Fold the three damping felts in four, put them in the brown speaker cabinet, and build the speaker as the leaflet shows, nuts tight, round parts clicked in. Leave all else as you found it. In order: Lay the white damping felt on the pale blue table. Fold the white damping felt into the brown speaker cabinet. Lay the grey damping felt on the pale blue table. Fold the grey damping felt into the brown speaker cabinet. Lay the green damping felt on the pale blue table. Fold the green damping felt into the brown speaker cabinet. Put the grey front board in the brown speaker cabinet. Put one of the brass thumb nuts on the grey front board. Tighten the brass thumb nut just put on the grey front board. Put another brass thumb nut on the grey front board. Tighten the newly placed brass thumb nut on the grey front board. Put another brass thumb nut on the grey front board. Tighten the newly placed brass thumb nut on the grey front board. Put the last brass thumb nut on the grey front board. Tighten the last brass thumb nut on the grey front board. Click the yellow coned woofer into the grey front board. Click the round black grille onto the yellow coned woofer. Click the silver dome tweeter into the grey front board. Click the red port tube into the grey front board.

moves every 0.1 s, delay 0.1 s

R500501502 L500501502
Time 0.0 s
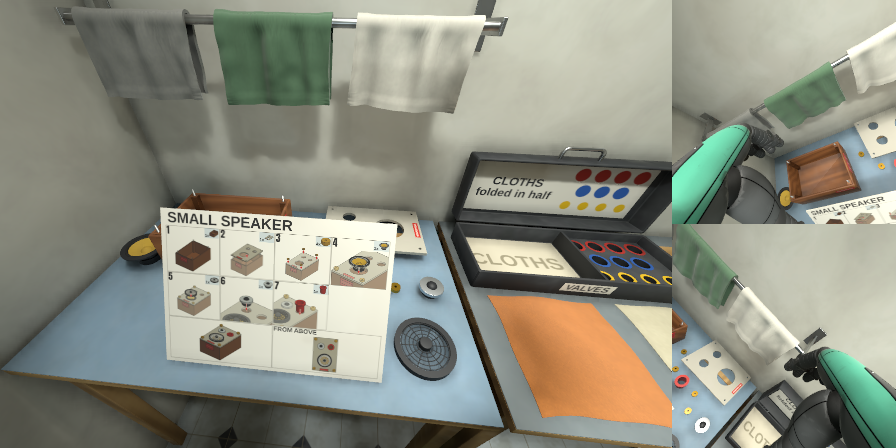C539 R567468337500600500483500598096t515488623i521606624m504606625r487607622l472604602e599487272 L468473335500600499516499401096t515512623i521394624m504394625r487393622l472396602e433478258 E491532

hold
R500502502
Re506498497 L499502502e493495496
Re509496496 Le490491495
R499501501e512494495 Le488488494
Re513494495 Le488488495
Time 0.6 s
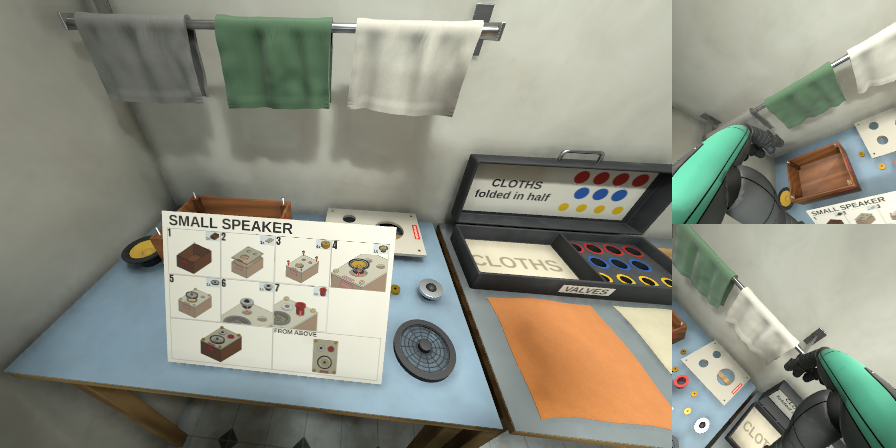C539 R567470337500600500483500599096t515488623i521606624m504606625r487607622l472604602e600488272 L467475335500600499516500401096t515512623i521394624m504394625r487393622l472396602e432479257 E491532

Re513493494 L500502502e487487495
Re513492494 Le487485494
Re514491493 Le487484494
Re514490493 Le487483493
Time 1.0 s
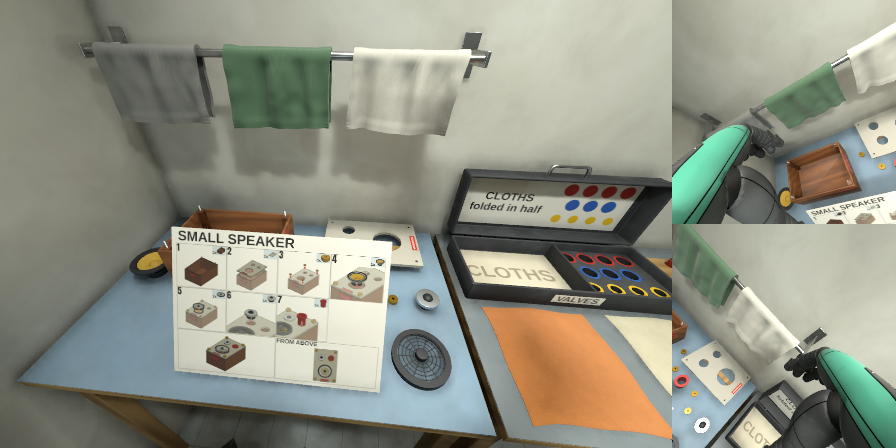C537 R567478340500600500483500598096t515488623i521606624m504606625r487607622l472604602e604493274 L467483338500600499516500401096t515512623i521394624m504394625r487393622l472396602e427481259 E491532

Re514490492 Le487483494
Re513490493 Le488482494
Re513490493 Le489482494
Re512490493 Le489482494
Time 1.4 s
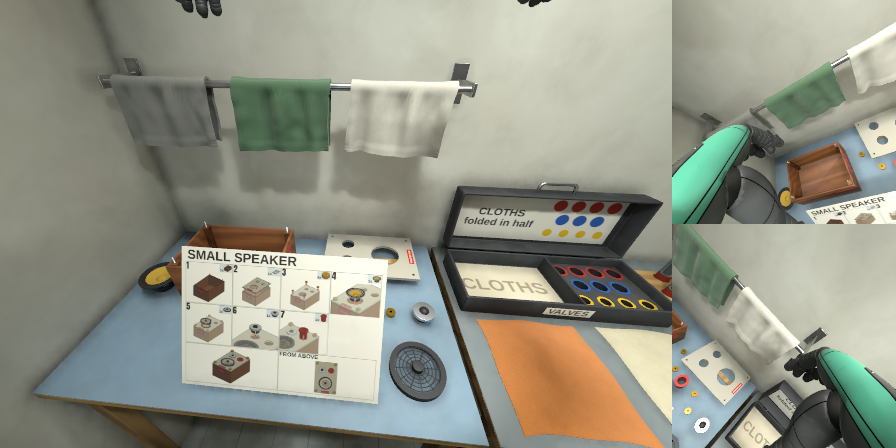C536 R566487344500600500483500599096t515488623i521606624m504606625r487607622l472604602e609498275 L466492342500600500517500401096t515512623i521394624m504394625r487393622l472396602e422484261 E491532

Re512489493 Le490483495
Re511489493 Le490483495
Re511489493 Le491482495
R500501501e510489493 L500501502e491482496
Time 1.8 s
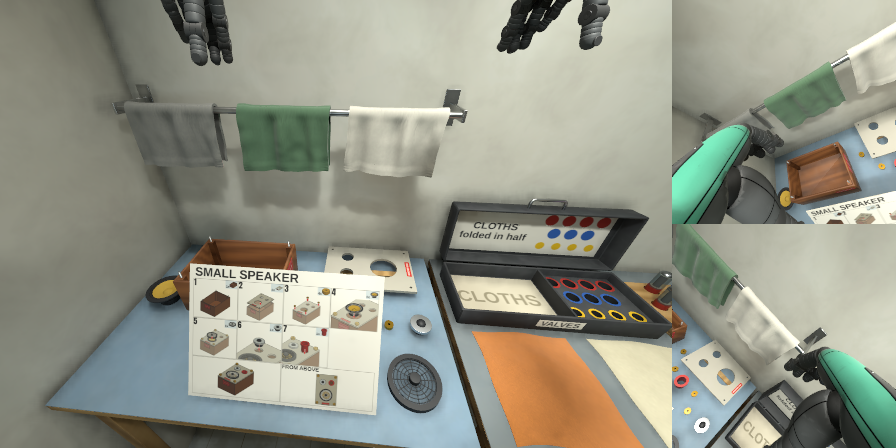C534 R565497347500600500483500599096t515488623i521606624m504606625r487607622l472604602e612504275 L466502345500600500517500401096t515512623i521394624m504394625r487393622l472396602e418487262 E491532

Re509490494 Le492484496
R500501502e507493495 L500501502e494487497
Re506495496 Le495490497
Re504496496 Le496492497
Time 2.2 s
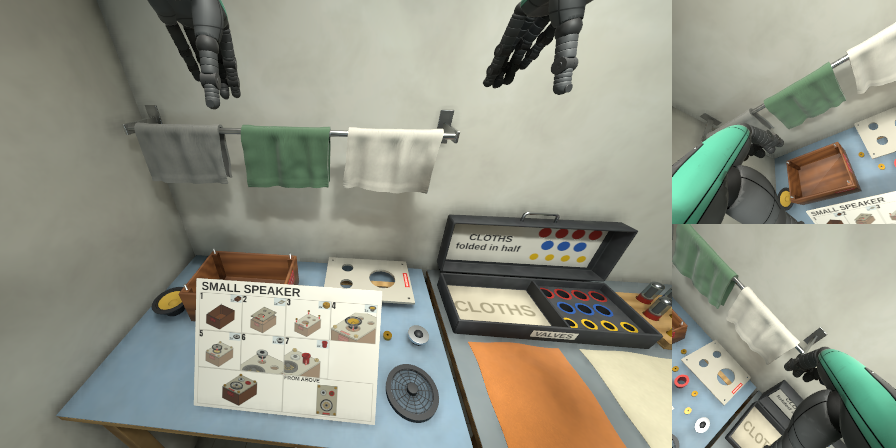C533 R565506349500600500483500599096t515488623i521606624m504606625r487607622l472604602e615508275 L466511347500600499516500401096t515512623i521394624m504394625r487393622l472396602e415489263 E491532

L499500501
R500500501e503498497 L499500501e498496497
hold
hold
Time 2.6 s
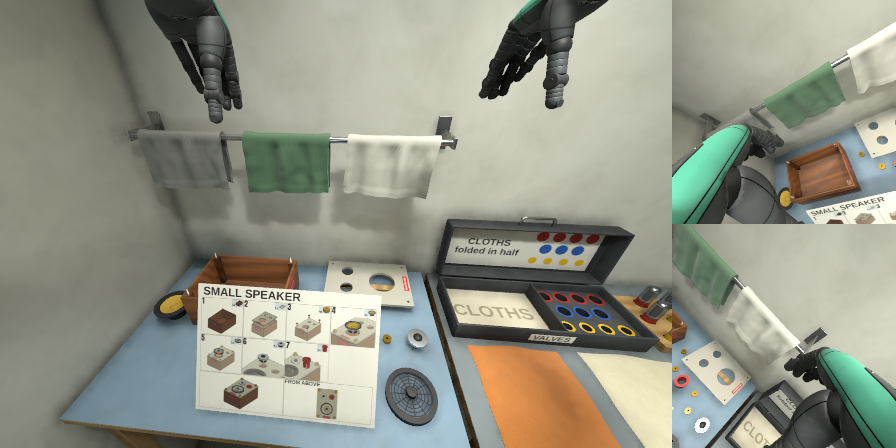C533 R565509349500600500483500599096t515488623i521606624m504606625r487607622l472604602e616510275 L465514347500600499517499401096t515512623i521394624m504394625r487393622l472396602e414490263 E491532

hold
hold
hold
B500500498
B501499487
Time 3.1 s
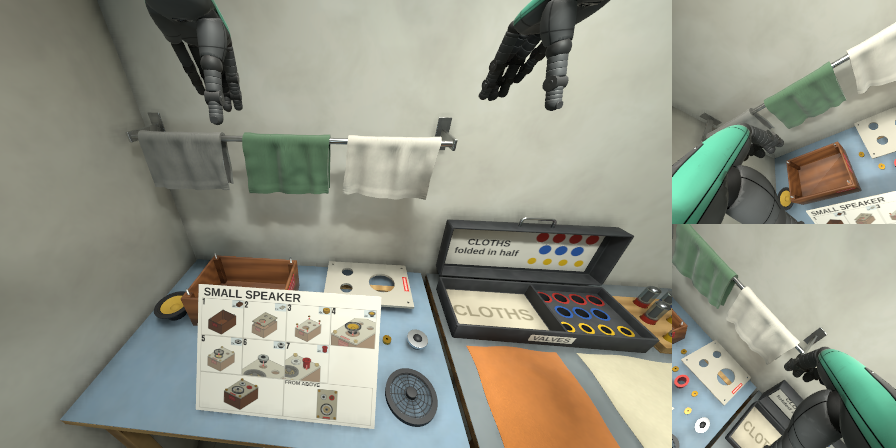C533 R565509349500600500483500599096t515488623i521606624m504606625r487607622l472604602e616510275 L465514347500600499517499401096t515512623i521394624m504394625r487393622l472396602e414490263 E491532

B503497470
B504494452
B505493441
B506492435
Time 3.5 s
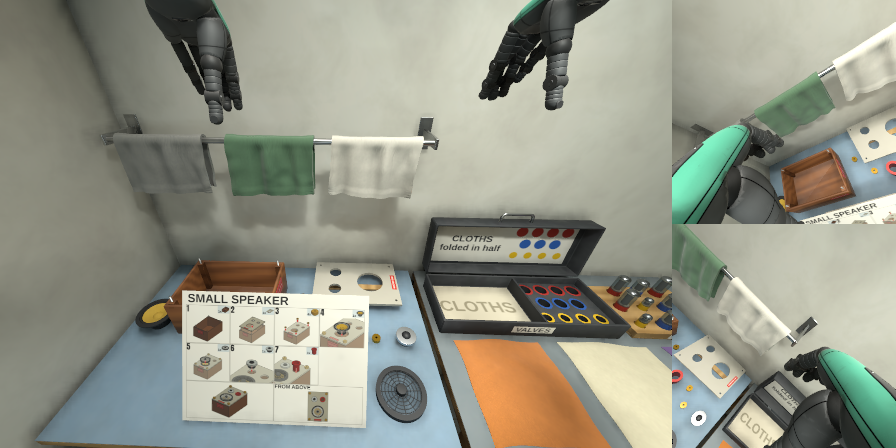C533 R565509349500600500483500599096t515488623i521606624m504606625r487607622l472604602e617510275 L465514347500600500517500401096t515512623i521394624m504394625r487393622l472396602e414490264 E491532

B506492436
B505493444
B503496459
B502498478
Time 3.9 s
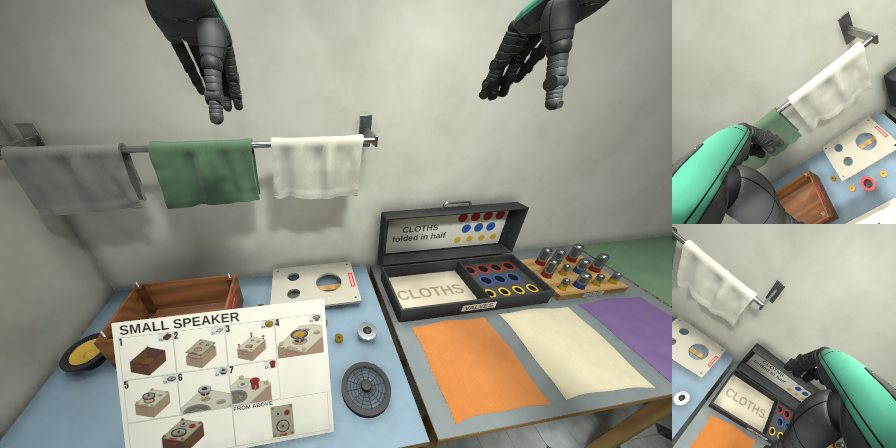C533 R565509349499600500483500599096t515488623i521606624m504606625r487607622l472604602e616510275 L465514347499600499516499401096t515512623i521394624m504394625r487393622l472396602e413490263 E491532

hold
hold
hold
hold
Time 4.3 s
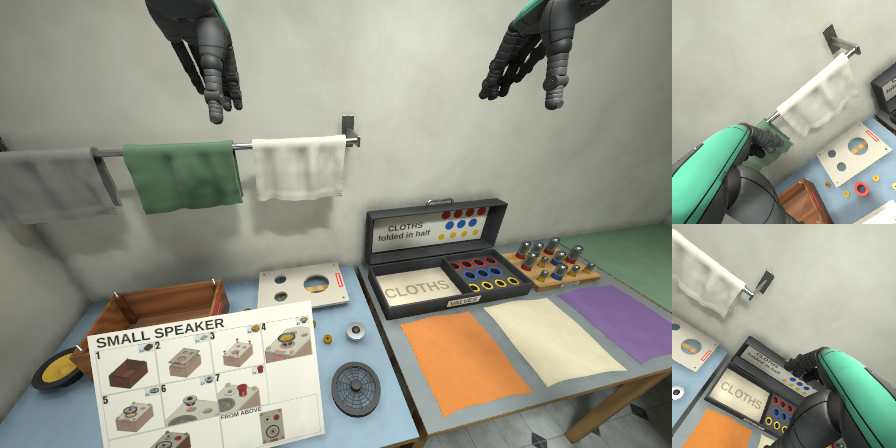C533 R565509349499600500483500599096t515488623i521606624m504606625r487607622l472604602e616510275 L465514347500600499517499401096t515512623i521394624m504394625r487393622l472396602e413490263 E491532

hold
hold
hold
hold
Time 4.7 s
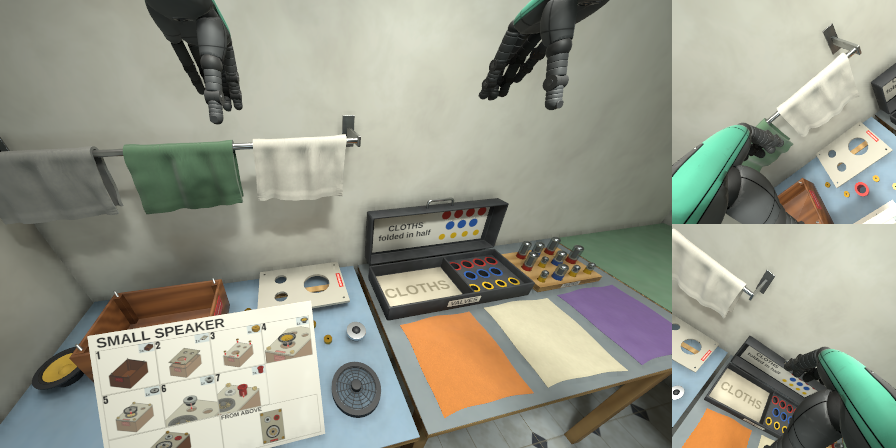C533 R565509349500600500483500599096t515488623i521606624m504606625r487607622l472604602e616510275 L465514347500600499517499401096t515512623i521394624m504394625r487393622l472396602e413490263 E491532

hold
L500501503
L502500509502501501500
L506498519506502501500e502507510
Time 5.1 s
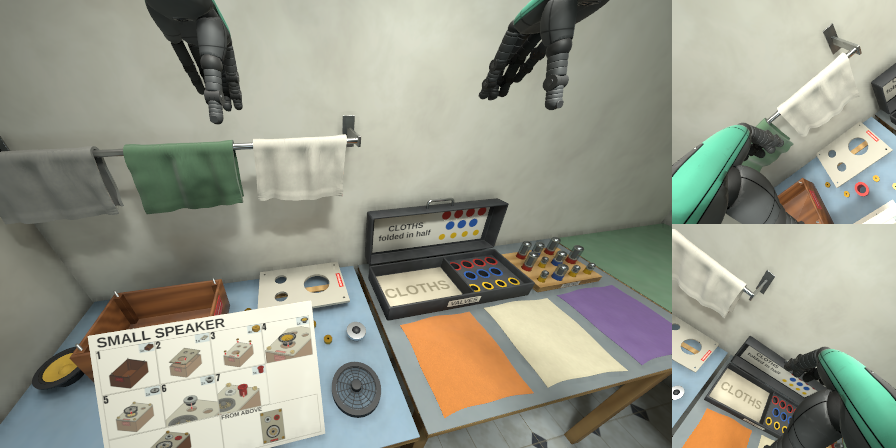C533 R565509349500600500483500599096t515488623i521606624m504606625r487607622l472604602e616510275 L466514347500600499517499401096t515512623i521394624m504394625r487393622l472396602e414490263 E491532

L510496529509504501500e503514519
L512495539512505501500e506520525
L512495547514504501500e508524527
L509498551515503500500e509531531
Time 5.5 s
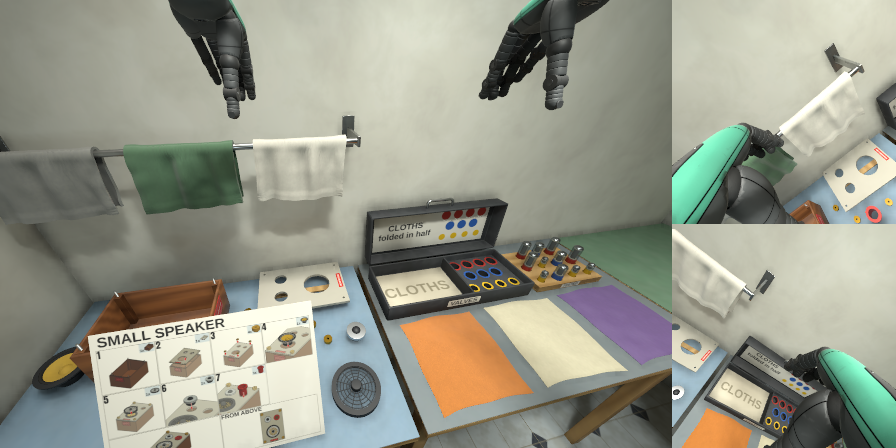C533 R565509349500600500483500599096t515488623i521606624m504606625r487607622l472604602e616510275 L468513356498600508512509401096t515512623i521394624m504394625r487393622l472396602e416495271 E491532

L505500553516501499500e510535531
L498506554515499498500e510540529
L491512551512497497500e510541525
L485518547510495497500e509541521
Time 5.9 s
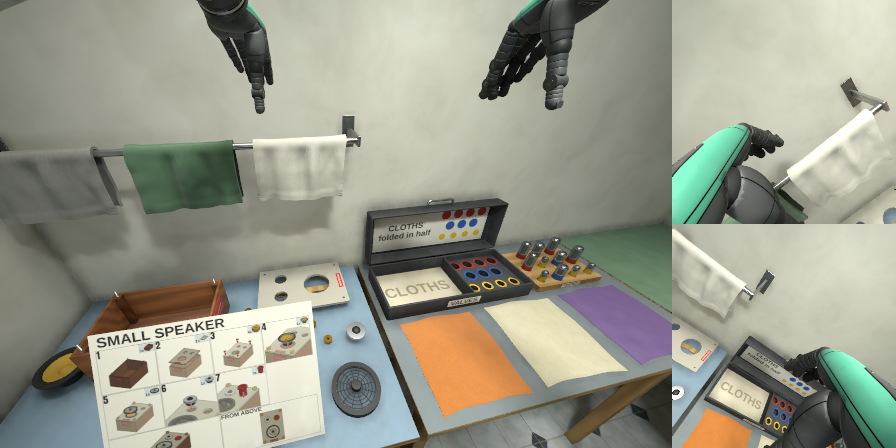C533 R565509349500600500483500599096t515488623i521606624m504606625r487607622l472604602e616510275 L471512379499595531510531405096t515512623i521394624m504394625r487393622l472396602e421509284 E491532

L481522540507494498500e508537516
L481523531505495498500e505530512
L485520522503496499500e502523506
L491513513502497500500e500515502
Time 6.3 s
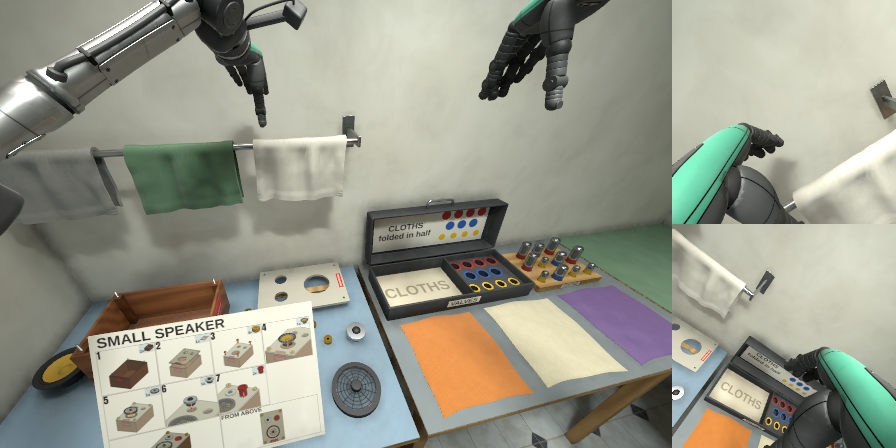C533 R565509349500600500483500599096t515488623i521606624m504606625r487607622l472604602e616510275 L464520395500592540517539410096t515512623i521394624m504394625r487393622l472396602e426524291 E491532

hold
L500501502
hold
hold
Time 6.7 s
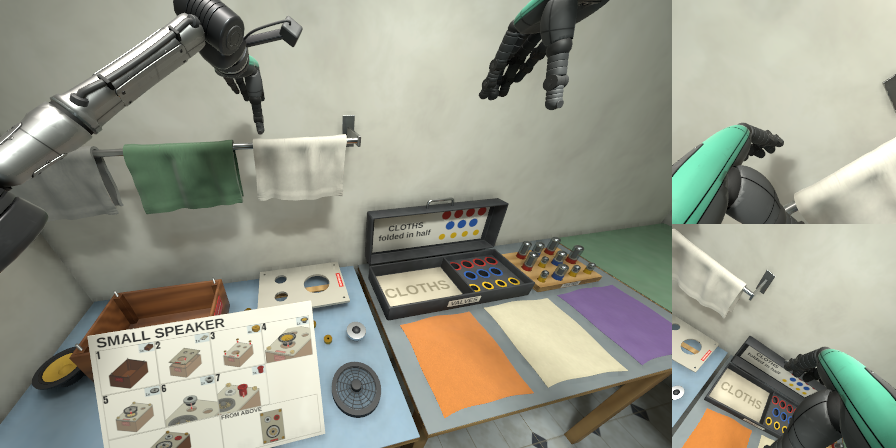C533 R565509349500600500483500599096t515488623i521606624m504606625r487607622l472604602e616510275 L462523398499591542520541411096t515512623i521394624m504394625r487393622l472396602e426528292 E491532

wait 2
L499502503
hold
L499502503
hold
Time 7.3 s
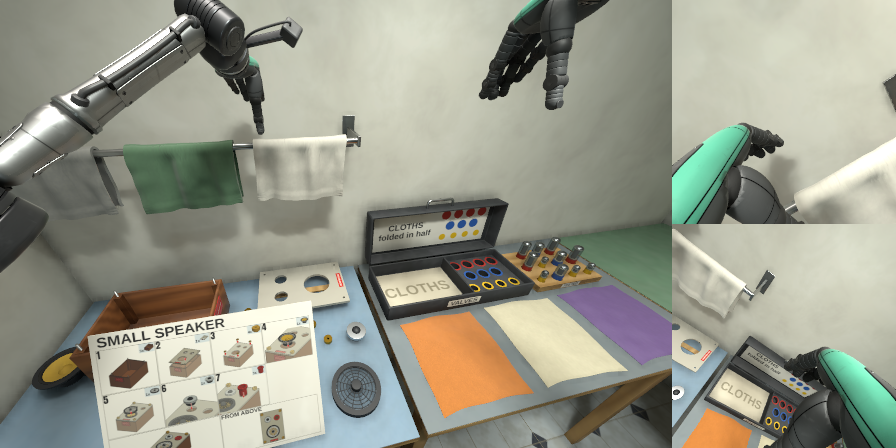C533 R565509349500600500483500599096t515488623i521606624m504606625r487607622l472604602e616510275 L462523399499591542520541411096t515512623i521394624m504394625r487393622l472396602e426528292 E491532

hold
L500501502
R499501502
R496501502499500502500
R490502503498501507500
R482502505497502512500
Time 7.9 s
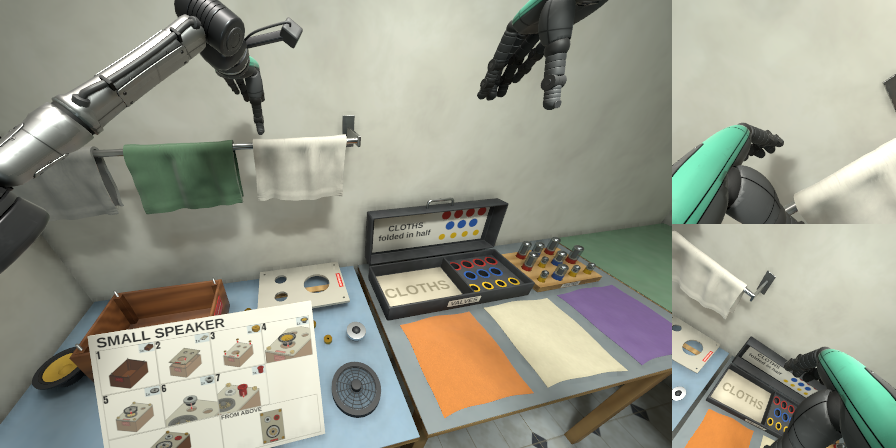C533 R565509349499600500483500599096t515488623i521606624m504606625r487607622l472604602e616510275 L462523399499591542520541411096t515512623i521394624m504394625r487393622l472396602e427528292 E491532

R475502506496503516500
R468500506494503521500
R462498506491504526500
R457495507488506531500
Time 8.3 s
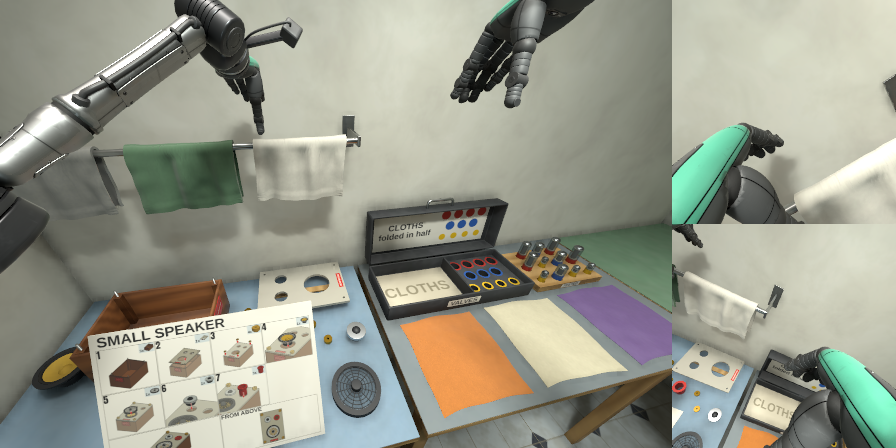C533 R552509350472596493487504599096t515488623i521606624m504606625r487607622l472604602e615510277 L462523399499591542520541411096t515512623i521394624m504394625r487393622l472396602e427528292 E491532

R453491507484508536500
R452485508479510540500
R453478510474511543500
R456472513468512546500
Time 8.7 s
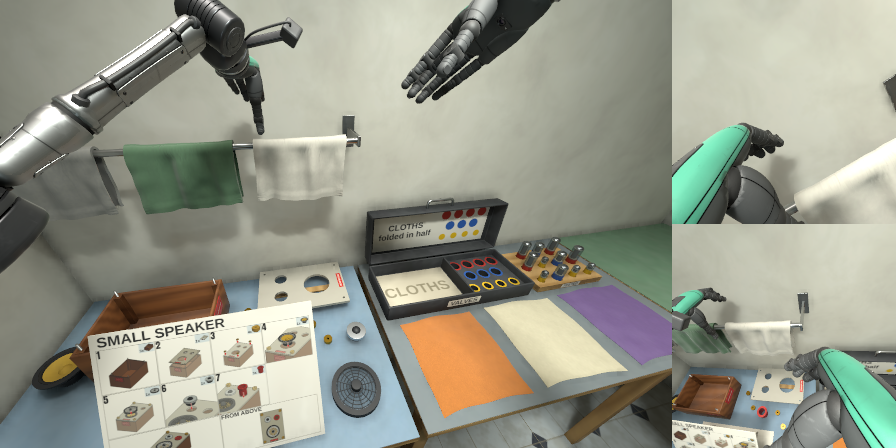C533 R531503352428565477491524597096t515488623i521606624m504606625r487607622l472604602e613512282 L462523399499591542520541411096t515512623i521394624m504394625r487393622l472396602e427528292 E491532

R462466518462513549500
R470462525456514550500
R481462534450513552500
R493465543444511553500
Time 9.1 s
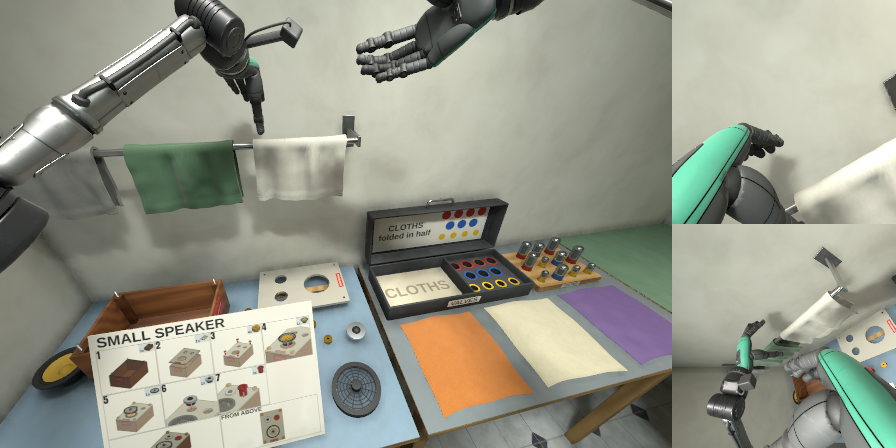C533 R517487358403501475480560578096t515488623i521606624m504606625r487607622l472604602e609515289 L462523399499591542520541411096t515512623i521394624m504394625r487393622l472396602e427528292 E491532

R506473553439510554500
R514482560436507554500
R518491561436505553500
R514497555438503551500
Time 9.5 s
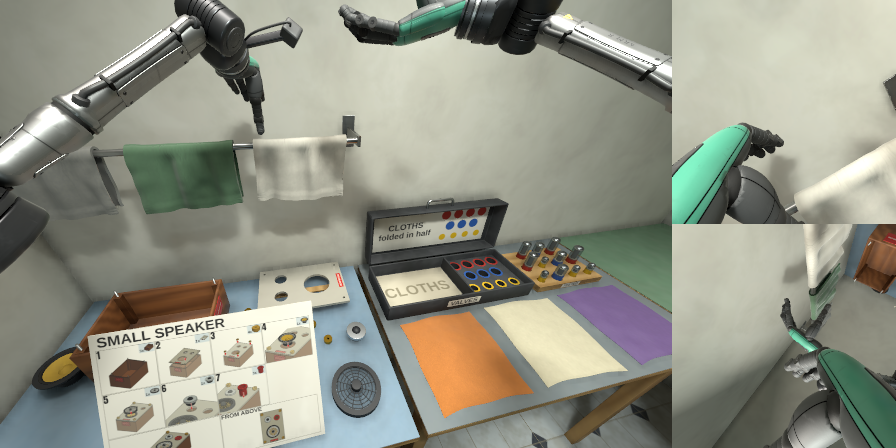C533 R519472383438427529427567513096t515488623i521606624m504606625r487607622l472604602e605522296 L462523399499591542520541411096t515512623i521394624m504394625r487393622l472396602e427528292 E491532

R508503547441502549500
R502511541443500547500
R499521536444499546500
R497531531445499546500
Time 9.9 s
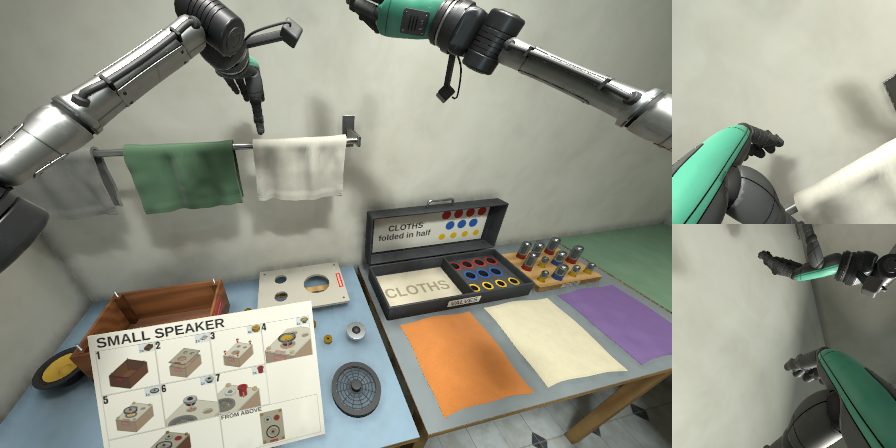C533 R524475404483452586402502481096t515488623i521606624m504606625r487607622l472604602e600524301 L462523399499591542520541411096t515512623i521394624m504394625r487393622l472396602e427528292 E491532

R494537525447500544500
R491542520450501542500e492500505
R487543513453502539500
R485544507455503537500
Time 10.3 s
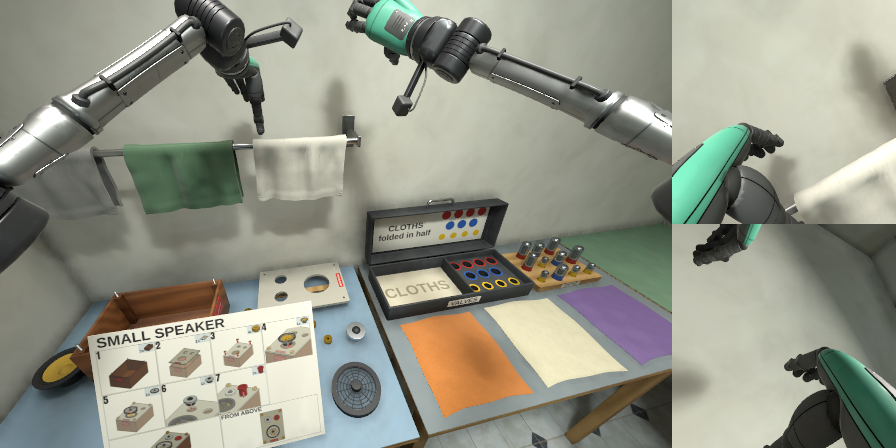C533 R522493413492518598422438505096t515488623i521606624m504606625r487607622l472604602e595524303 L462523399499591542520541411096t515512623i521394624m504394625r487393622l472396602e427528292 E491532

R484543501459504533500e493500504
R485541498462505529500e494499503
R486536495466506525500e495498502
R486532493470506521500e495501503
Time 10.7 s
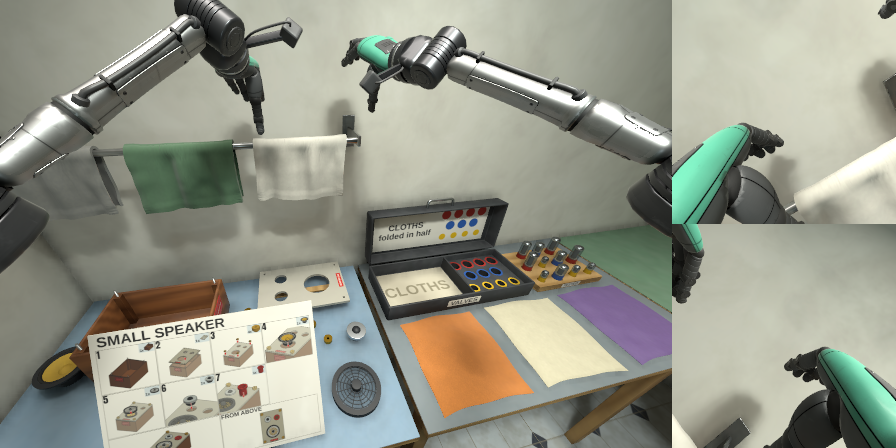C533 R515511412478563574456426551096t515488623i521606624m504606625r487607622l472604602e591524306 L462523399499591541520541411096t515512623i521394624m504394625r487393622l472396602e427528292 E491532

R487528492475506517500e496500502
R490523493480506514500e498500501
R492517495484505510500
R494512496489503507500
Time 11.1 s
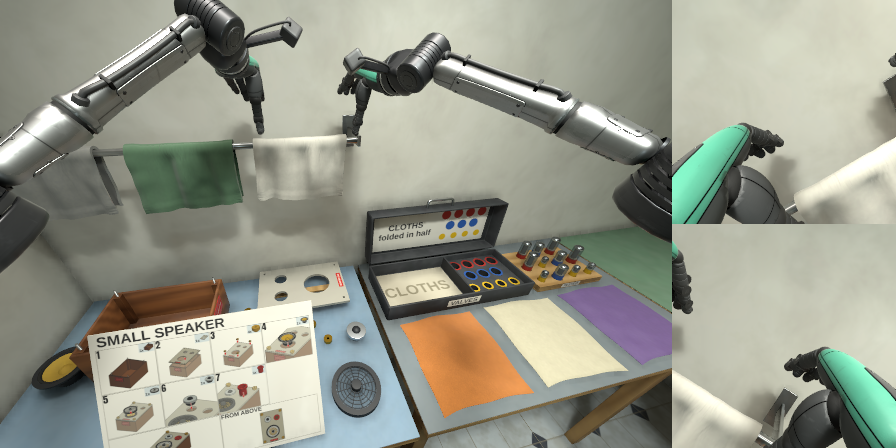C533 R510522408466578552478440577096t515488623i521606624m504606625r487607622l472604602e589525307 L462523399499591542520541411096t515512623i521394624m504394625r487393622l472396602e427528292 E491532

R497507498494502504500
R499503500497501501500
R500501502
hold
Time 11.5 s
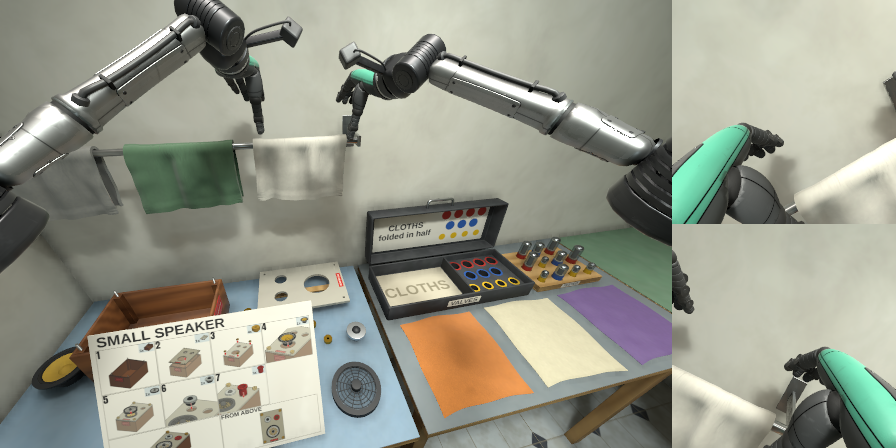C533 R508525406463581546482446582096t515488623i521606624m504606625r487607622l472604602e588525308 L462523399499591542520541411096t515512623i521394624m504394625r487393622l472396602e427528292 E491532

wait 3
R500502503
hold
R499502503
hold
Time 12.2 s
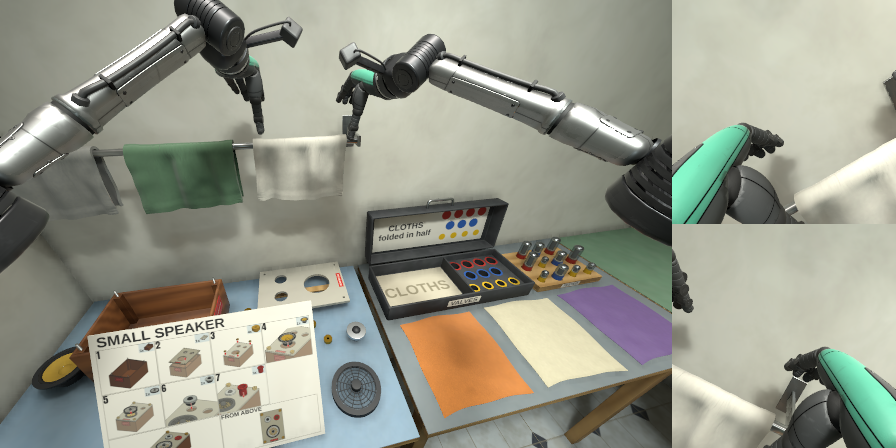C533 R508525407464581546482446582096t515488623i521606624m504606625r487607622l472604602e588525308 L462523399499591542520541411096t515512623i521394624m504394625r487393622l472396602e427528292 E491532

hold
hold
R500502502t500505501i500495501m500495500r500495500l500497502 L500503502t500495501i500505501m500505500r500505500l500503502
R499504503t500510501i500490501m500489500r500489500l500492504 L500505503t500490501i500510501m500511500r500511500l500508504
R497507505t500511501i500488501m500488500r500488500l500491504 L500508505t500489501i500512501m500512500r500512500l500509505
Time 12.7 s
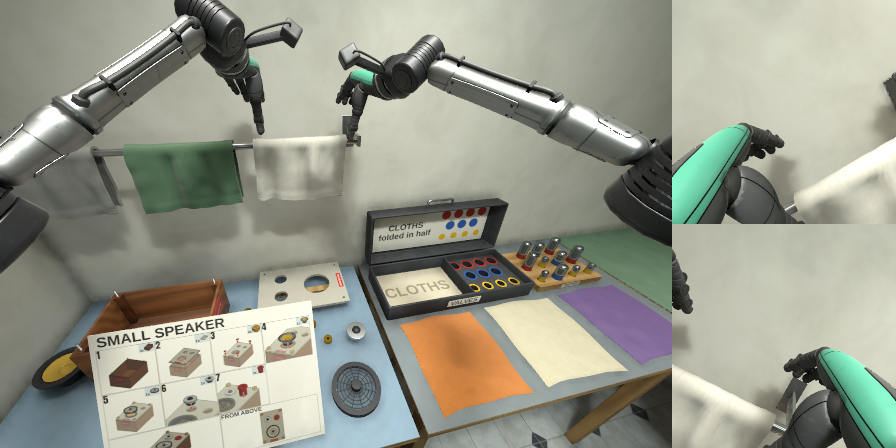C533 R508525407464581546482446582096t515491624i521602625m504603625r488603622l472603603e587525308 L462523399499591542520541411096t515509624i521398625m504397625r488396622l472397603e427528292 E491532

R496510507t500513500i500488500m500488500r500488500l500492504 L500510507t500487500i500512500m500512500r500512500l501508504
R495511508t500512500i500489500m500488500r500488500l500494503 L500512507t500488500i500511500m500512500r500512500l501507503
R495511508t500512500i500489500m500488500r500488500l501490502 L500512507t500488500i500511500m500512500r500512500l500509502
R495511507t500507500i500497500m500498500r500494500 L500512507500500499500t500493500i500503500m500502500r500506500l500508501
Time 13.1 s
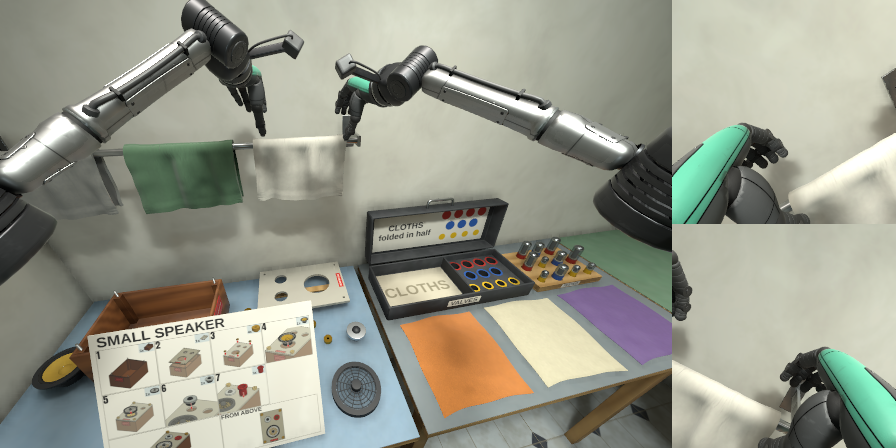C533 R507529409463581546482446582065t515507624i521586626m504587625r488587622l472592608e586526309 L462527401499591541520541411065t515493624i521414626m504413625r488413622l473409608e427529293 E491532

R496511507t501523497i500489499m500495499r500496500l500493500 L500512507t501477497i500511499m500505499r500504500l500507500
R496511508t500502500i500497500m500497500 L500512507t500498500i500503500m500503500l500502500
R495511508t501514498i500490499m500492499 L501512507t501486498i500510499m500508499l500501500
R495511508t499491501i500503500m500499500 L501513508t499509501i500497500m500501500
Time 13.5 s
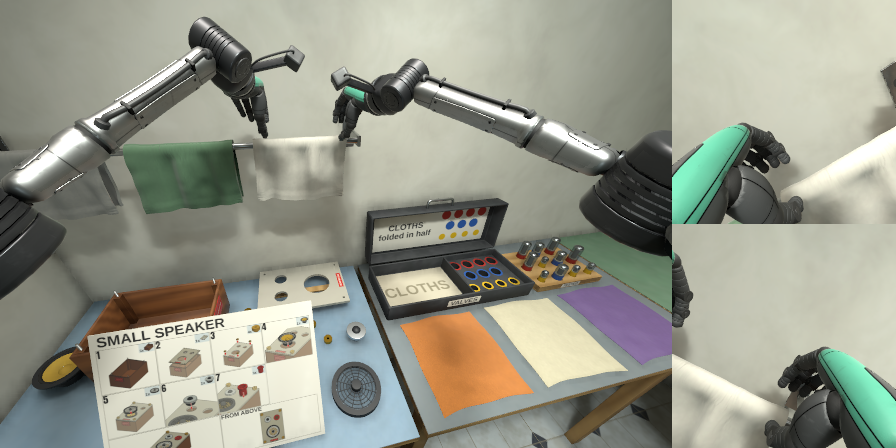C533 R505533411463581546482446582044t516520624i521578625m504581625r488581622l472583609e584528310 L462532403500591542520541411044t516480624i521422625m504419625r488419622l473416609e427531293 E491532

R496511508 L500513508
R496511507501499500500 L500512507m500498501
R495511507e498501501 L500512507
R496511507500500500500 L500512507
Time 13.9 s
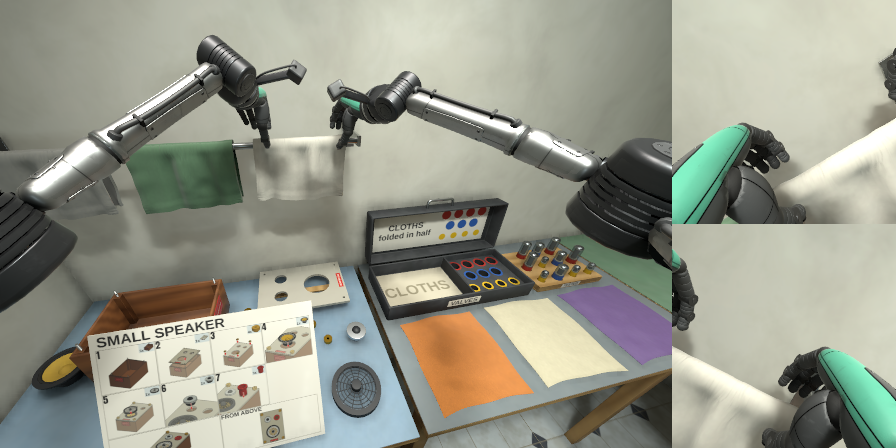C533 R503537414463581546481445582051t515514624i521580625m504580625r488581622l472583609e582530311 L463536405500591542520541411051t515486624i521420625m504420625r488419622l473417609e429533294 E491532

R496510507 L500511506
R497508506 L500508505
R497505505 L500506504
R499503503 L500504503
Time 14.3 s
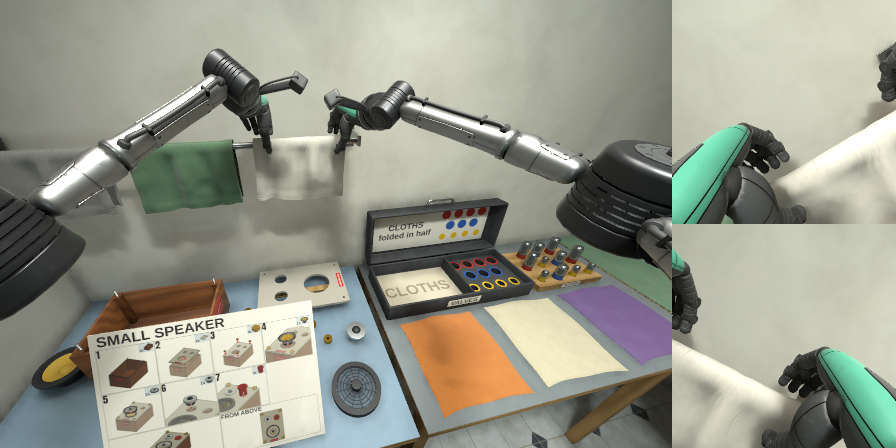C533 R502540416463581546482445582052t515514624i521580625m504580625r488581622l472583609e579530312 L463540407500591542520541411052t515486624i521420625m504420626r488419622l473417609e429535294 E491532

hold
L500501502
hold
Rt500503500i500497500m500498500r500497500l500496500 Lt500496500i500503500m500503500r500503500l500503500
Rt500505500i500495500m500496500r500495500l500494500 Lt500494500i500505500m500505500r500505500l500505500
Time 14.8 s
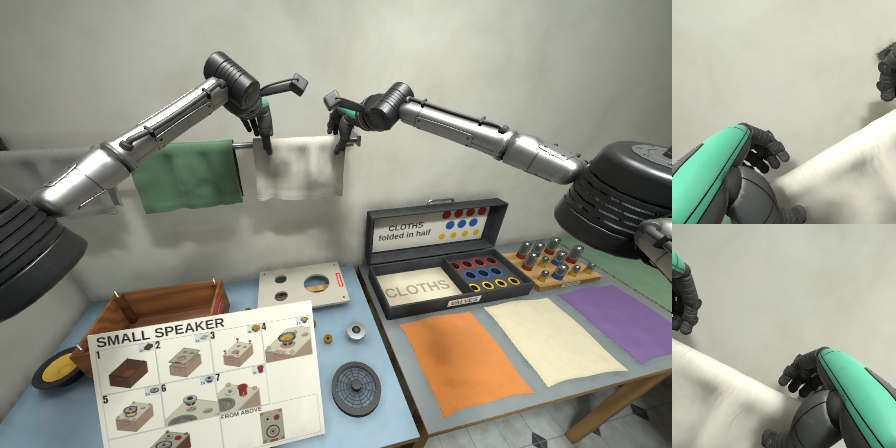C533 R502540416463581546482445582052t515514624i521580625m504580625r488581622l472583609e579531312 L463540407500591542520541411052t515486624i521420625m504420626r488419622l473417609e430535294 E491532

Rt500505500m500496500r500495500l500494500 Lm500505500r500505500l500505500
Rt500505500i500495500m500496500r500495500l500494500 Lt500496500i500505500m500505500r500505500l500505500
Rt500504500i500495500m500496500r500495500l500494500 Lt500496500i500505500m500505500r500505500l500505500
Rt500504500m500496500r500495500l500494500 Lt500496500m500505500r500505500l500505500
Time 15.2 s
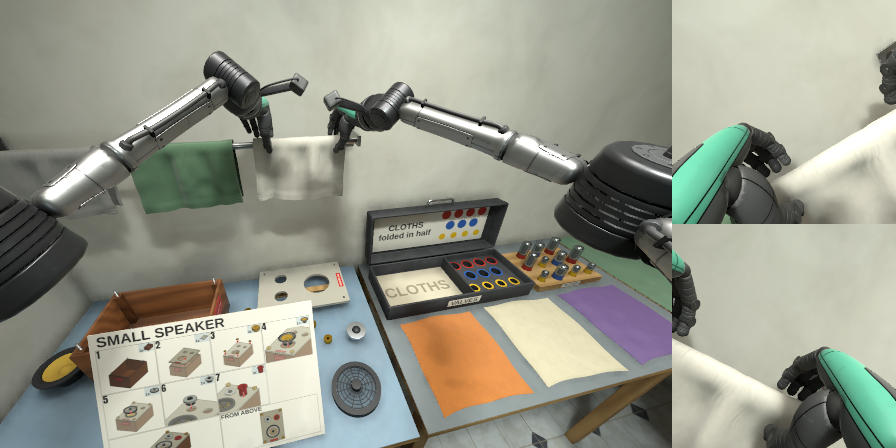C533 R502540416463581546482445582040t515519624i521574625m504575625r488575622l472574609e579531312 L463540407500591542520541411039t515480624i521426625m504426626r488425622l473424609e430535294 E491532

Rt500504500i500496500m500496500r500495500l500495500 Lt500496500i500504500m500505500r500505500l500505500
Rt500504500i500496500m500496500r500495500l500495500 Lt500496500i500504500m500505500r500505500l500505500
Rt500505500i500496500m500496500r500495500l500495500 Lt500496500i500504500m500505500r500505500l500505500
Rt500505500i500496500m500496500r500495500l500495500 Lt500495500i500504500m500506500r500505500l500505500
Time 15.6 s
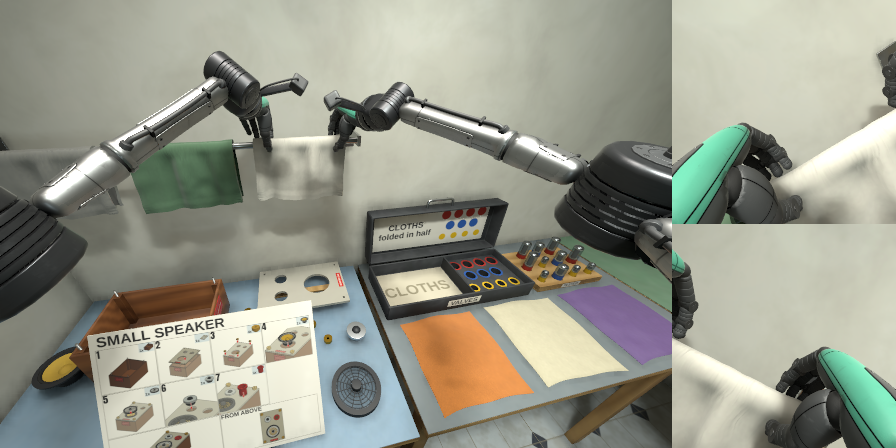C533 R502540416463581546482445582030t515524625i521569625m504570625r488568622l472568609e579531312 L463540407500591542520541411029t515475625i521431625m504433626r488432622l472430609e430535294 E491532

Rt500505500i500496500m500496501r500495500l500495500 Lt500495500i500504500m500506500r500505500l500505500
Rt500505500i500496500m500496501r500494500l500495500 Lt500495500i500504500m500506500r500505500l500505500
Rt500505500i500495500m500495500r500494500l500495500 Lt500495500i500504500m500507499r500505500l500505500
Rt500506500i500495500m500494500r500493499l500495500 Lt500494500i500504500m500507499r500505500l500505500
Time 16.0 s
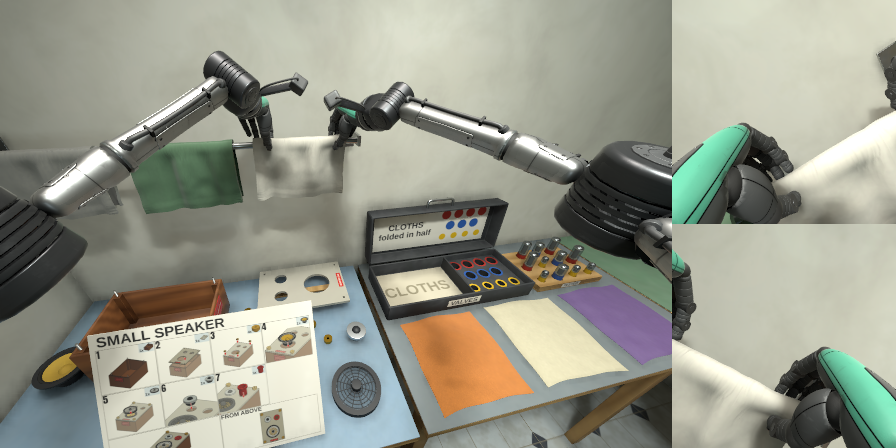C533 R502540416463581546482445582022t515529625i521565626m504566626r487564623l472561609e579531312 L463540407500591542520541411020t515471625i521436625m504437627r488438622l472437609e430535294 E491532

Rt500507499i500494499m500494499r500497499l500495500 Lt500493499i500505500m500503498r500506500l500505500
Rt500503499i500493499m500493499l501500500 Lt500496499i500505500m500502498r500507499l500505500
Ri500492499m500497499 Li500506500r500508499l500505500
Rt500508498i500496499r500496499l500499500 Li500507499r500503498l500505500
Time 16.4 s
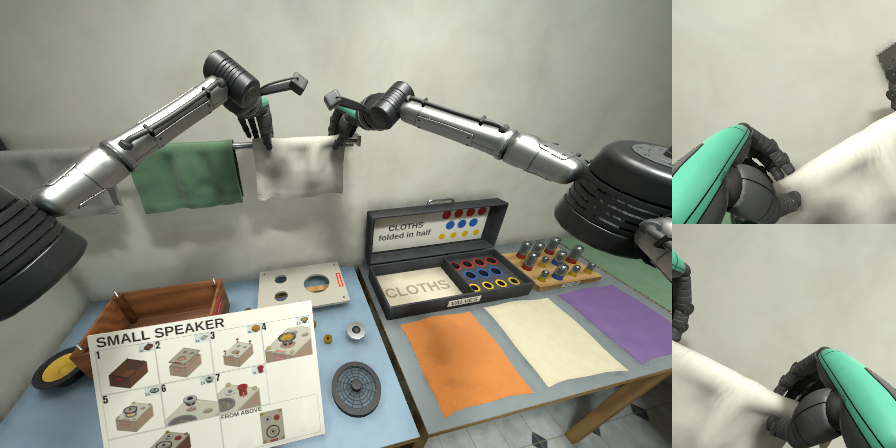C533 R502540416463581546482445581020t515528625i521563626m504564627r487564623l472558609e579531312 L463540407500591542520541411018t515471626i521439626m504438626r487440623l472442609e430535294 E491532

Rt501513497i500495498m500496498l500499500 Lt500494499i500504499r501504498l500501500
Rt501515497i499493498m500495498 Lt501489498i500506498m500502500r501505498
Rt501513497i499494498 Lt501485496i500508497m500503499r501504499
Rt501512497m500495498 Lt501483495i499510496m500504498
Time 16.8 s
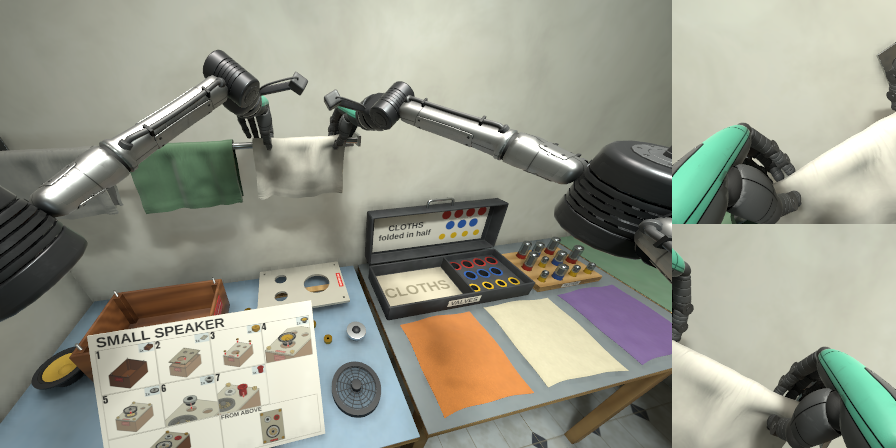C533 R502540416463581546482445581020t515529625i521563626m504564626r487563623l473559609e579531312 L463540407500591542520541411017t515471625i521439627m504438626r487440623l472445609e430535294 E491532

Li499510497m500505498
Lr500505498
hold
hold
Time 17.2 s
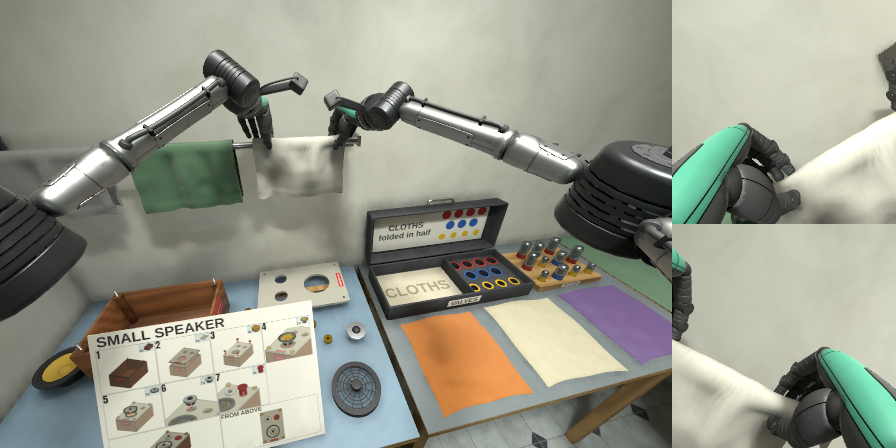C533 R502540416463581546481445581020t515529625i521564626m504564626r487564623l473559609e579531312 L463540407500591542520541411016t515470625i521439626m504438626r487440623l472445609e430535294 E491532

hold
hold
hold
hold
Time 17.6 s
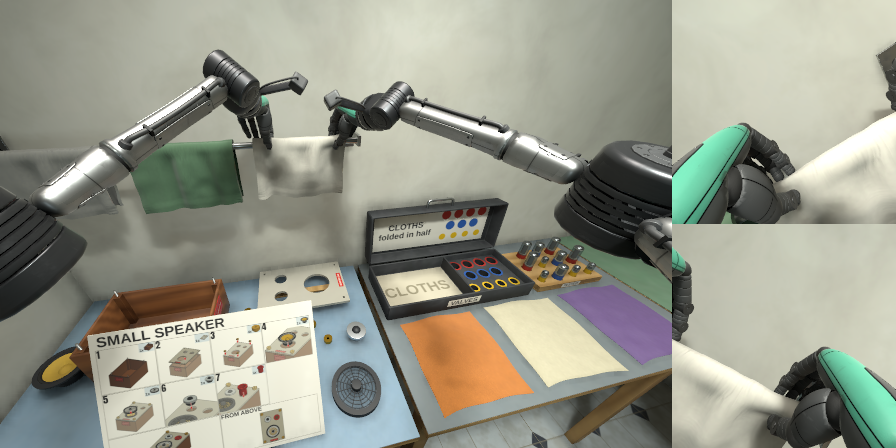C533 R502540416463581546481445581020t515529625i521564626m504564626r487564623l473559609e579531312 L463540407500591542520541411016t515470625i521439626m504439626r487440623l472445609e430535294 E491532

hold
hold
hold
hold
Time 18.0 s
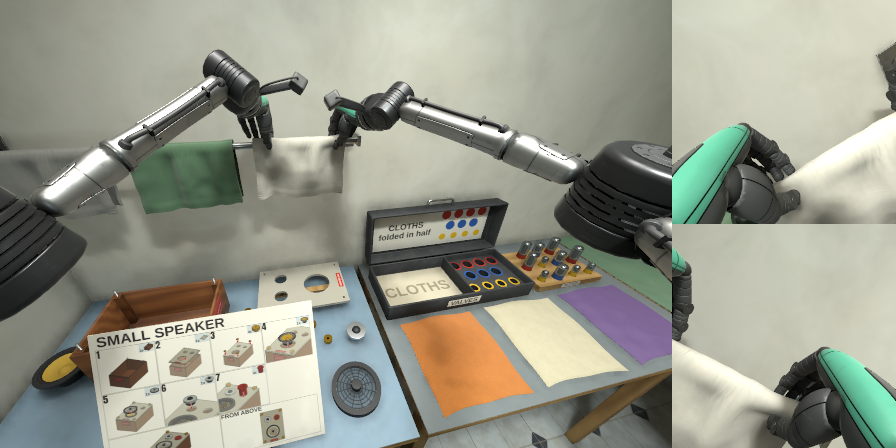C533 R502540416463581546481445581020t515529625i521564626m504564626r487564623l473559609e579531312 L463540407500591542520541411016t515470625i521440626m504439626r487440623l472445609e430535294 E491532

hold
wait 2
R500501501 L500502501
hold
R500500500r501495498 L500501501
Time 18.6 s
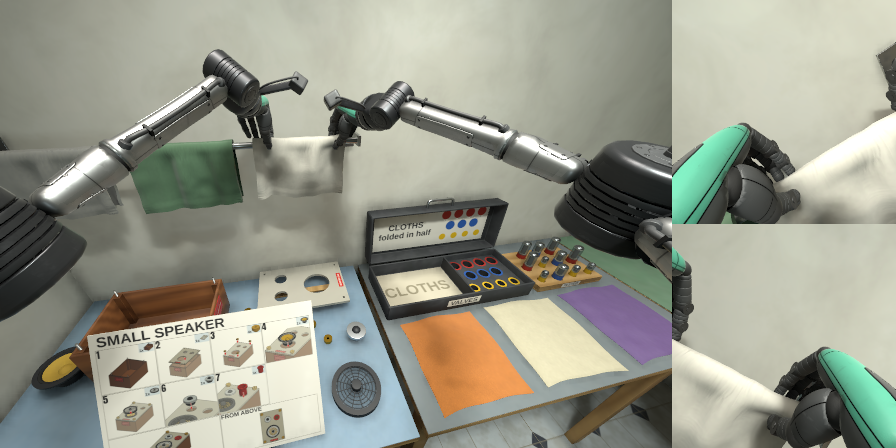C533 R502540416463581546481445582020t515529625i521564626m504564626r487564623l473559609e579531312 L463540407500591542520541411015t515469625i521439626m504439626r487440623l472445609e430535294 E491532

L500501501
R500499500 L500501500
R500498499r501496498 L500501500r501503499
hold
